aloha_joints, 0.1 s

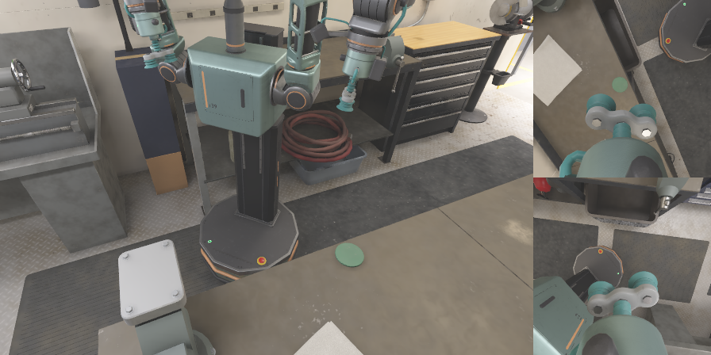R joints 166 0 49 79 35 -79 126, 471 59 1350, 5 15 -99, 92 -39 -2, 40. L joints 171 -1 -53 91 -68 -72 110, 433 474 1312, 12 -10 -99, -99 -9 -11, 40. Torso joints 669. Camera 1018 547 1598, -70 -30 -65, -39 92 0
[2.989, -0.019, -0.919, 1.580, -1.194, -1.257, 1.925, 1.00, 2.897, -0.003, 0.858, 1.381, 0.604, -1.375, 2.198, 1.00, 0.669]

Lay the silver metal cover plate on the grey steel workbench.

[2.983, -0.015, -0.915, 1.571, -1.201, -1.265, 1.935, 1.00, 2.889, -0.001, 0.864, 1.377, 0.619, -1.375, 2.187, 1.00, 0.669]
